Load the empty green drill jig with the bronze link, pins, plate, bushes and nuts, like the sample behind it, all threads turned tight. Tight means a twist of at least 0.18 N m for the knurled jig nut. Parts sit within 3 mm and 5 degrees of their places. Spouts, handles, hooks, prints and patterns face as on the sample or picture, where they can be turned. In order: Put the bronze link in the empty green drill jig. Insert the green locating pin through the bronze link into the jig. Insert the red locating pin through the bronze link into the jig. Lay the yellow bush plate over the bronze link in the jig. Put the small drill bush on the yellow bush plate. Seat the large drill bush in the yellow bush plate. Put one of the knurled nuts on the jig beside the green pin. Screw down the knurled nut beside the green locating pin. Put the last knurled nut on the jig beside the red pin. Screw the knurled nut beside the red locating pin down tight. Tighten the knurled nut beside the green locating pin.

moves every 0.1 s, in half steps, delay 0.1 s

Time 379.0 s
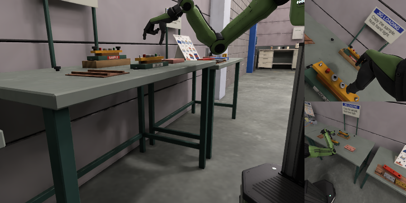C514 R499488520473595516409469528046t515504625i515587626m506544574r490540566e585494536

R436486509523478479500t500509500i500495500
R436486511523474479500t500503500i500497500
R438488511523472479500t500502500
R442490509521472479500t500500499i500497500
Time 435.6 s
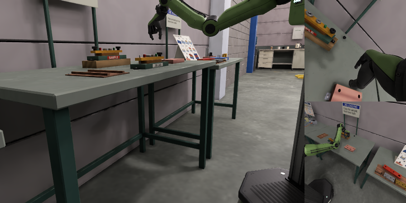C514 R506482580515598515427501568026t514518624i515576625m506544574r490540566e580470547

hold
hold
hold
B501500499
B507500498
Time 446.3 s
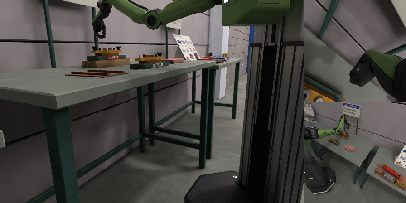C514 R426478566511598518413501550012t515528624i516565625m507545563r490542556e508462531

B431495574
B430495576
B430495574
B431495572
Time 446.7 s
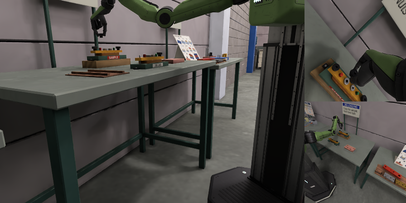C514 R435478533507598520404501529012t515528624i516565625m507545563r490542556e523462518

B433495571
B437496566
B442496561
B448497556
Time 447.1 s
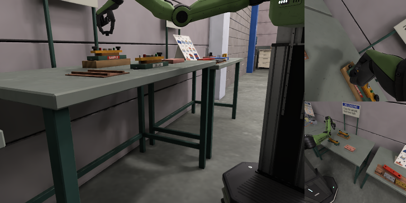C514 R448478508503598521401501511012t515528624i516565625m507545563r490542556e535462511

B454497549
R497500501 B461498540
B469498532
B477499523
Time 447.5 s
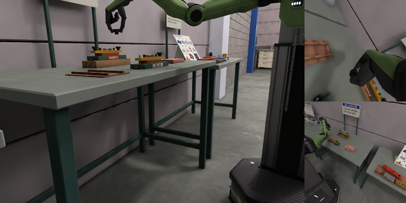C514 R462478489499598521400501495012t515528624i516565625m507545563r490542556e547462505

R496502498 B486499514
R497502501 B494499506
hold
hold
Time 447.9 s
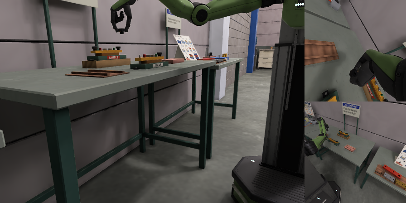C514 R467478486499598521400500491012t515528624i516565625m507545563r490542556e552462505

Rt504520494r500501500
hold
hold
hold
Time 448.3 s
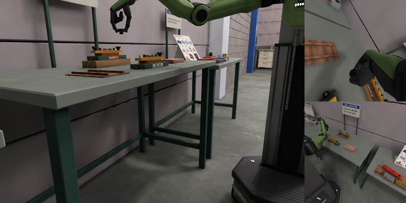C514 R466478485499598521400501490012t517528624i516565625m507545563r490543556e552462505

hold
hold
Rt500520494
R502500501 B500500500
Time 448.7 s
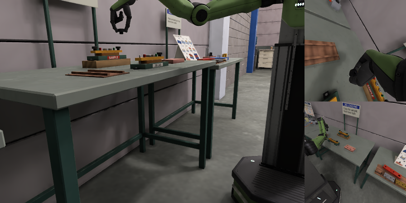C514 R466478485499598521400501490012t517528624i516565625m507545563r490543556e552462505

R507502503500504500500
R514508508500510500500
R527514517500516500500
R540524527500524500500
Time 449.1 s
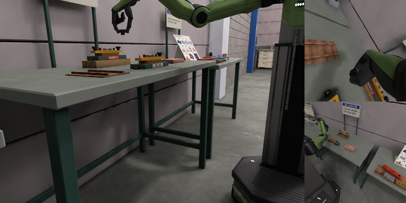C514 R470480486500598521400501497012t516528624i516566625m507545563r490543556e552465507

R552530535500532500500
R561534539500538500500
R556532536500536500500
R546526530501528498500
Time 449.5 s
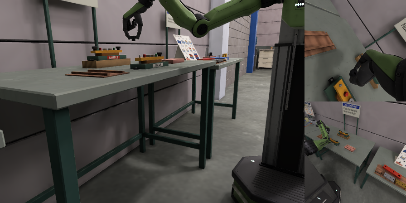C514 R480486493504598520402500519012t516528624i516566625m507545563r490543556e555473514

R532518521501520498500
R519510511501514498500
R508504506
hold
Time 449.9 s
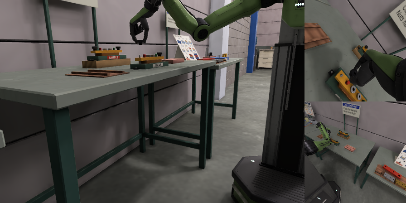C514 R486489497507598520405500532012t516528624i516566625m507545563r490543556e557477519

hold
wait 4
R498506495500498500500
R496514489500494500500
R495526487501492498500
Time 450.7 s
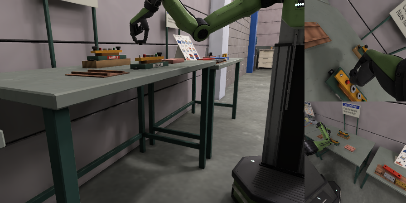C514 R486490497507598520405501532012t516528624i516566625m507545563r490543556e557478519

R495534487501492498500
R497532492
R499522497
R500510500
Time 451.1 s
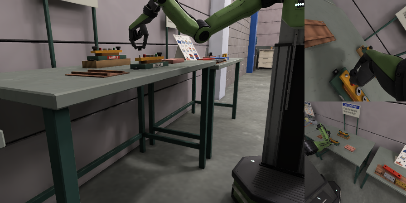C514 R485496494507597521404501527012t516528624i516566625m507545563r490543556e558480518

hold
hold
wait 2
R500508500500500500500
R500516500
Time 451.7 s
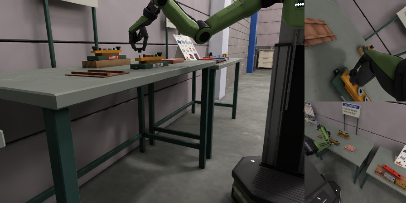C514 R485498494507598521404501528012t516528624i516566625m507545563r490543556e559481518

R502520501
R502516501
hold
hold
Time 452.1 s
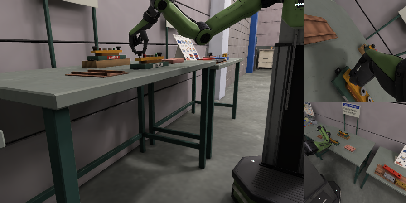C514 R485502495508597521404501528012t516528624i516566625m507545563r490543556e560482519

R501500498
hold
hold
hold
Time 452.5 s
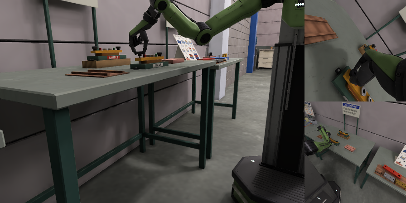C514 R485502494507597521404501528012t516528624i516566625m507545563r490543556e560482519

R502504501
R502508501
R500508500
R501504498500500500500
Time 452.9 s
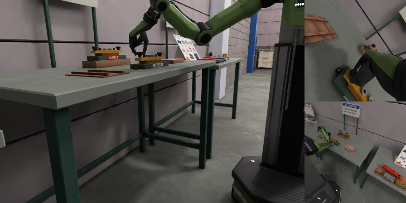C514 R485503494507597521404501528012t516528624i515566625m507545563r490543556e560483519

hold
R500504500
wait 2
Rt500510497i501490497
Rt500501500i500499500
Rt500498500i500501500
Rt500497500i500503500
Rt500497500i500503500
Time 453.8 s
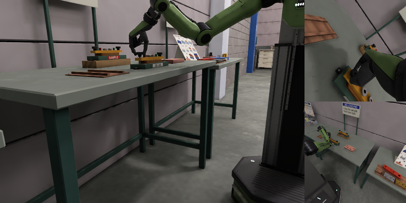C514 R485503494507597521404501528015t516526624i515568626m507545563r490543556e560483519

Rt500495500i500505500m500499503r500499502
Rm500499506r500498506
Rr500497507
Rm500500506r500498506
